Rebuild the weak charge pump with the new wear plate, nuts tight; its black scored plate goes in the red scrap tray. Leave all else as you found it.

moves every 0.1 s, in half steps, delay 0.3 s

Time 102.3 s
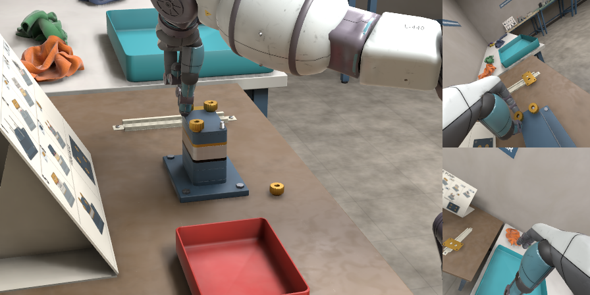C524 R517539702500600499401500488119t521486652i530630654m506630655e634481778 L487616560501600499540499408006t519462653i524424655m509446582e592575483

L504498502501420502500t503492498i501508498m500499500
L504498502500436503500t501500500i500501500m500500502
L502498503500458503500t500501500i500499500
L501498504498480501500m500501501
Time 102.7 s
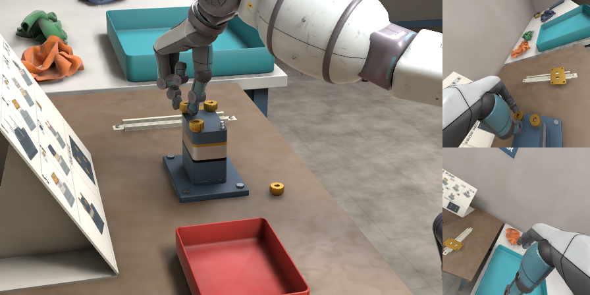C524 R517539701500600500401500488119t521486652i530630654m506630655e634481777 L488616559501600500585499448007t519462653i524424655m509445579e601583482

Lt501500500i500500499
L501500502t501501500i500499500
Lt501504500i499494500m500500501
Lt502505500i499494500m500500503
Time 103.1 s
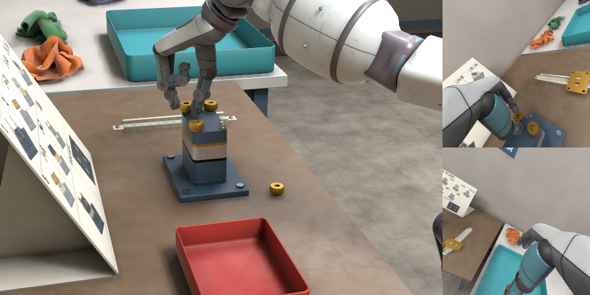C524 R517538702500600500401500488119t521486652i530630654m506630655e634481778 L488615560500600500594500465010t518465654i523422655m509446581e602585483

Lt502503500m500500508
Lt502500500i500499500
L500500500500516500500t501498500m499500504
L500502500500540500500m499500503
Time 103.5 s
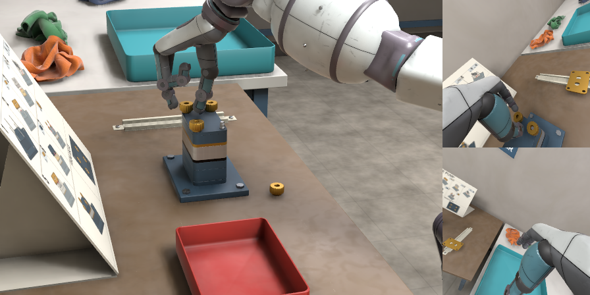C524 R517538702500600500401500488119t521486652i530630654m506630655e634481777 L488615560500600500594500465017t520469654i523416655m509446585e602585483

L497500500500564500500m500500503e484464479
L497500500502580499500
L497498500502588499500m500499503
L498498501502592499500
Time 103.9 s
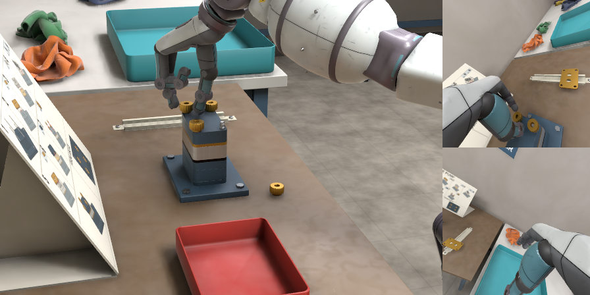C524 R517538702500600500401500488119t521486652i530630654m506630655e634481777 L488616560500600499586500448016t521467654i523416655m508446590e601584482

L498498504502594499500
L498500504502598499500
L498500504500604497500t500497500i500502500
L500498503500608497500t500494500i500506500
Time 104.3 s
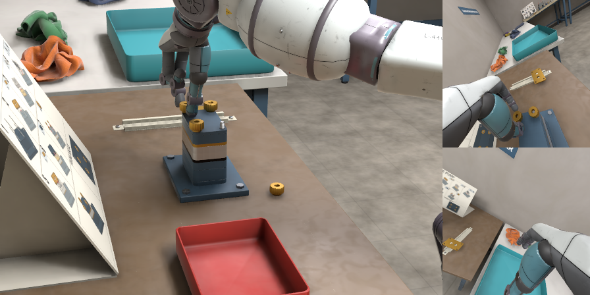C524 R517538702500600500401500488119t521486652i530630654m506630655e634481777 L488616560499600499531499405016t521467654i523416655m509446593e591576484

L500498503499606496500t500494500
L500498503498592497500t500499500i501506500e424454569
L499496506498574497500t500498499i500502499
L500496503499544498500t500491498i501507498m500500498
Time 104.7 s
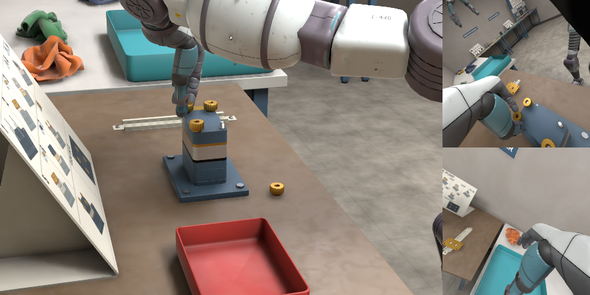C524 R517538702500600500401500488119t521486652i530630654m506630655e634481777 L488616560498600501467500406011t521464654i523420655m509445593e579571493

L501498502499516498500t501485496i502512496m500501496
L502500499497486500500t502480494i503515495
L502500499497464500500m500500496
L500500497499440498500i502514496m500500496
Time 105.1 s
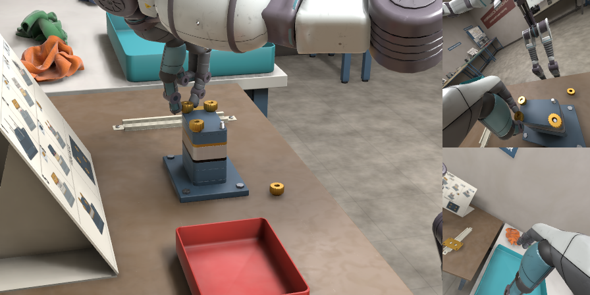C524 R517539702500600500401500488119t521486652i530630654m506630655e634481777 L488616561500600501430501428008t521463654i524424655m509446591e568564504

L500498497500420500500t504483495m500500496e557528440
L500500497501410502500m500500496
L503498498501406502500m500500496
L503500498501406502500
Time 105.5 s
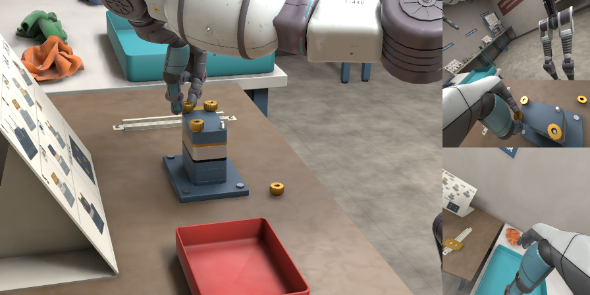C524 R517539702500600500401500488119t521486652i530630654m506630655e634481778 L487616561500600499462499407007t520462653i524424655m509446586e575568497

L502500499502408503500t505483495m500500496
L503498498502408503500
L504498499502410503500
L503500500502412503500t505483495m500498498e555540486
